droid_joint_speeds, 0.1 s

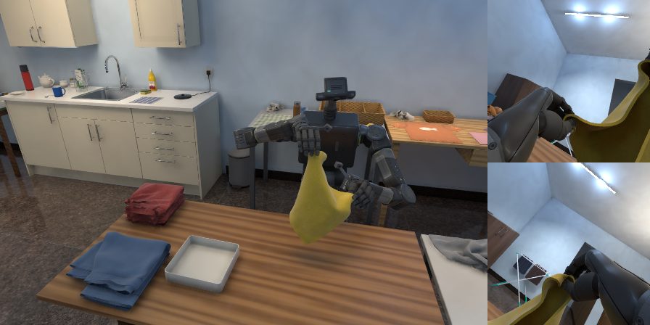R joints 109 29 -72 94 23 -56 65, 681 -43 417, 80 20 -57, 55 15 82, 0, tips 17 46 122, 22 60 125, 4 57 124, -12 54 122, -27 56 109. L joints 58 23 -49 105 -40 -62 121, 669 98 259, 92 -37 -12, -36 -68 -64, 0, tips 17 -41 123, 20 -57 124, 4 -48 126, -13 -47 122, -27 -49 109. Torso joints 182. Base. Camera 1677 -14 843, -88 -24 -42, -25 97 -2

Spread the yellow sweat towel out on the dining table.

[-0.05, 0.16, 0.01, 0.02, 0.22, 0.25, -0.15, 1.00, 0.000, 0.000, 0.000, 0.000, 0.000, 0.000, 0.000, 0.000, 0.000, 0.000, 0.000, 0.000, 0.000, 0.000, 0.000, 0.21, 0.28, -0.04, 0.12, 0.59, 0.16, -0.50, 0.99, 0.000, 0.000, 0.000, 0.000, 0.000, 0.000, 0.000, 0.000, 0.000, 0.000, 0.000, 0.000, 0.000, 0.000, 0.000, 0.000, 0.000, 0.000, 0.00]
